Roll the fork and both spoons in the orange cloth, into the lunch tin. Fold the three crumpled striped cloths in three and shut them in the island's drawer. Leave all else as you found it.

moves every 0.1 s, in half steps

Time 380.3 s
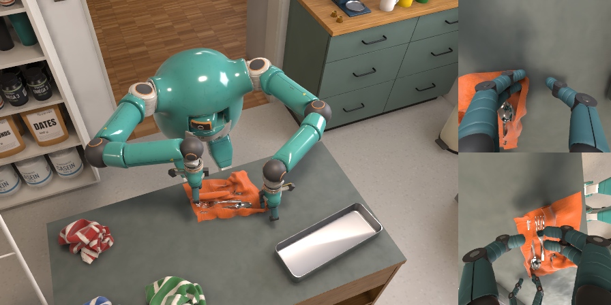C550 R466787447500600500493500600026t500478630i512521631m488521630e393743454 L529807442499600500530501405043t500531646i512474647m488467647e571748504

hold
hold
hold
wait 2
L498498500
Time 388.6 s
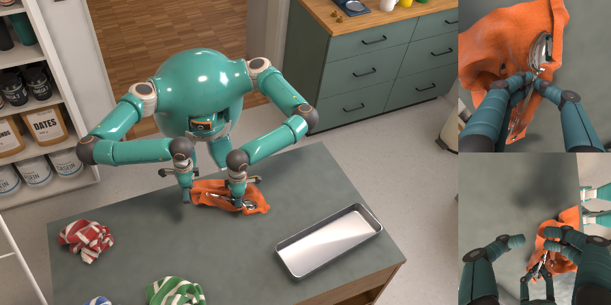C550 R459786446500600500493500600026t500478630i512521631m488521630e386742456 L501804449500600500515500401000t500503644i512497646m488497645e558746497

L513498502
L513496502
L513496502
L515498501
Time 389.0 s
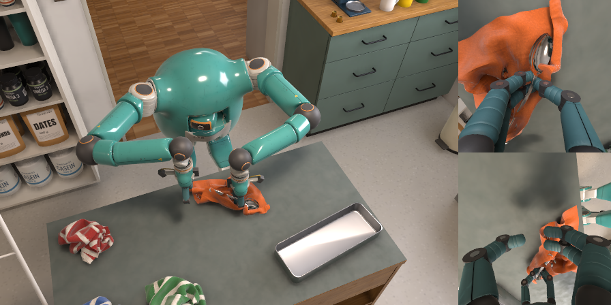C550 R458786447500600500493500600026t500478630i512521631m488521630e386742456 L503804450500600500515500401000t500503643i512496646m488497645e560746498

L515498501
L500500500
L497500496
hold
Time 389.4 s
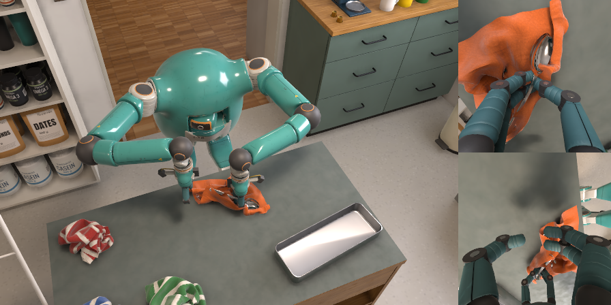C550 R458786446500600500493500600026t500478630i512521631m488521630e386742456 L503804450500600500515500401000t500503643i512496646m488497645e560746498

hold
hold
hold
hold
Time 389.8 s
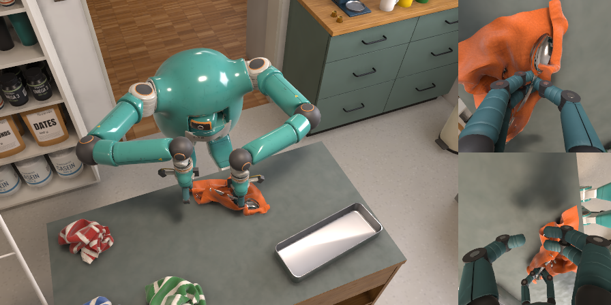C550 R459786446500600500493500600026t500478630i512521631m488521630e386742456 L503804450500600500515500401000t500503643i512496646m488497645e560746498

hold
Lt500491495i500510495
L506498499t500485492i500515493m500513494
L510498498t500484491i500515492m500514493
L512498498i500515492
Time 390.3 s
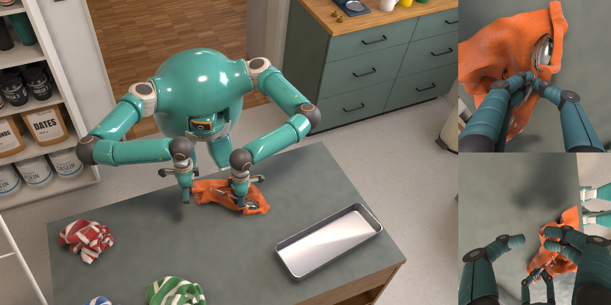C550 R458786447500600500493500600026t500478630i512521631m488521630e386742456 L503804450500600500515500401000t500502643i512497646m488498645e561746498

L514498497
L516498497500498500500
L516498497
L518498497i500516492
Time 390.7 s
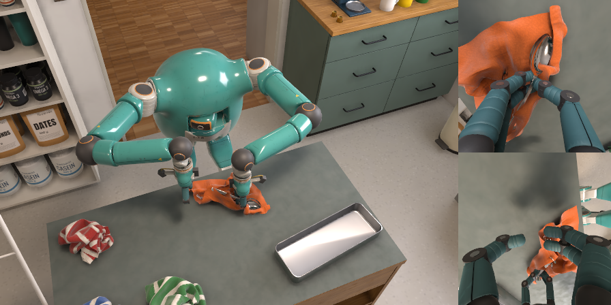C550 R458786447500600500493500600026t500478630i512521631m488521630e386742456 L504804450499600500515500401000t500502643i512496646m488498645e562746498

L520498496
L518498497
L514498497
L516496497
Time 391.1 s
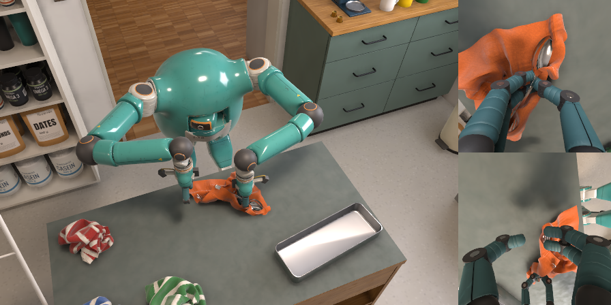C550 R458786446500600500493500600026t500478630i512521631m488521630e386742456 L507804449499600500515500401000t500502643i512497646m488498645e563746499

L518496497
L502500500500500500500
hold
L504498497
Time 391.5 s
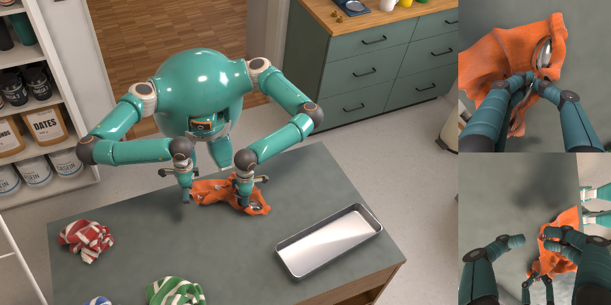C550 R459786446500600500493500600026t500478630i512521631m488521630e386742456 L506804450499600500515500401000t500502643i512497646m488498645e563746499

hold
hold
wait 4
L507496497500500498500
L509496496
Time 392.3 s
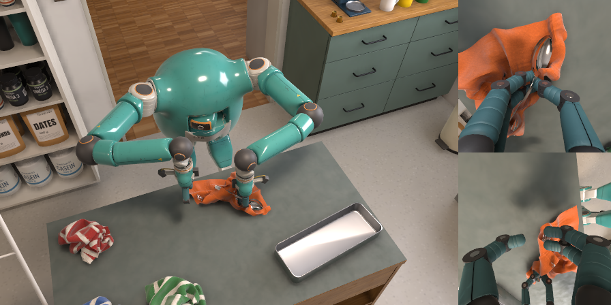C550 R458786447500600500493500600026t500478630i512521631m488521630e386742456 L506804449499600500515500401000t500502643i512497646m488498645e563746499

L512498498
L514498497
L516498497
L516498497
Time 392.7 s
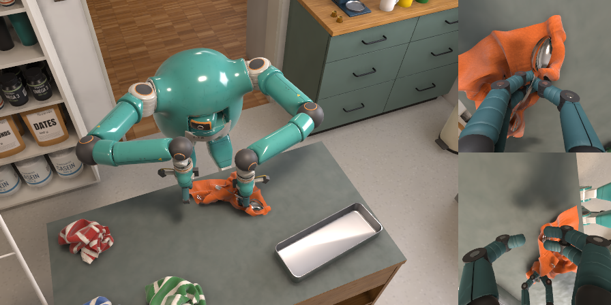C550 R458786447500600500493500600026t500478630i512521631m488521630e386742456 L507804449499600500514500401000t500501643i512497647m488498645e564746499

L518496497
L519496494
L519496494
L521496494
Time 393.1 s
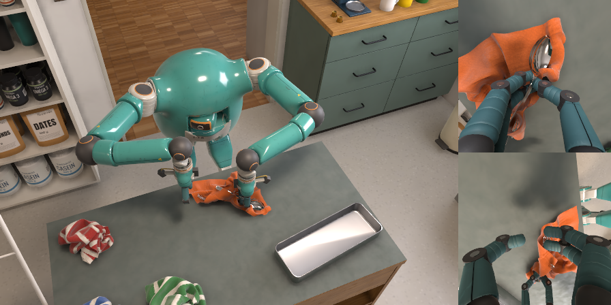C550 R458786447500600500493500600026t500478630i512521631m488521630e386742456 L508804449499600500514501401000t500501643i512496647m488498645e564746500

L521496494
L523496493
L502498498m500514493
hold
